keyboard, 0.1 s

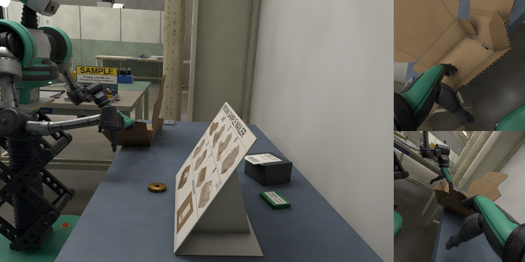R -278 355 1176, -5 88 48, 9 -48 87, 96, tips 15 -12 123, 21 106 124, 4 106 125, -12 106 122, -27 101 104. L -367 417 1455, -4 100 1, -99 -4 9, 96, tips 15 21 118, 21 -114 119, 5 -112 120, -12 -116 116, -28 -112 97. Base. Camera 1232, 1 26 97, 100 -6 0

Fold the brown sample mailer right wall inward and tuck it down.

R> d5 f1 w4 i1 e2 j3 L> middle -1 -1 0
